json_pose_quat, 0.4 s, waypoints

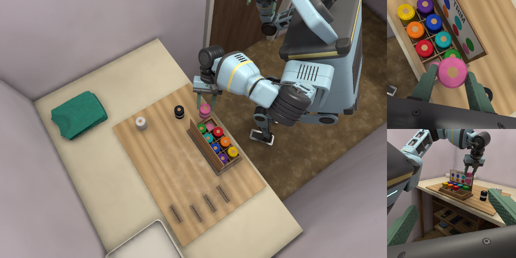R 371 -61 243, -12 99 3, 95 11 28, 110. L 429 476 197, -14 50 -85, 96 29 1, 44. Base. Camera 336 867 1051, 11 -31 -94, -93 -38 1
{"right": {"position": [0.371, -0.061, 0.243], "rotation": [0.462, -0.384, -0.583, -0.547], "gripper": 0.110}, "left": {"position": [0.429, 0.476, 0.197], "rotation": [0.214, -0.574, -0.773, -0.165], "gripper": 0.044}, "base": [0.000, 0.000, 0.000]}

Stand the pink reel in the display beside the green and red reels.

{"left": {"position": [0.391, 0.475, 0.161], "rotation": [0.204, -0.631, -0.728, -0.176], "gripper": 0.034}}
